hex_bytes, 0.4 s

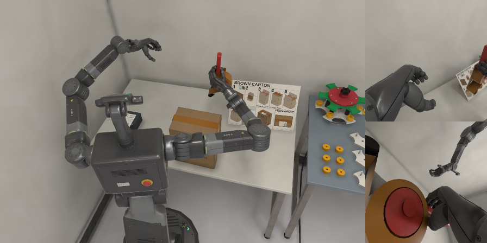R 115 978 1290, 8 -39 92, -98 -19 0, 15, tips 5 27 123, 22 56 123, 5 59 125, -12 63 122, -26 67 109. L -208 887 1341, 52 85 6, -40 31 -86, 58, tips 15 -11 125, 21 -83 125, 4 -83 125, -12 -84 121, -26 -82 111. Base. Camera 2228, -5 73 68, 100 7 0

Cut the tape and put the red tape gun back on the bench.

83C80385DA7D778939FFC81280B8018008008008008008008008008008008008008048037FE800800800670800800800800800800800800800800800800800800800800800800
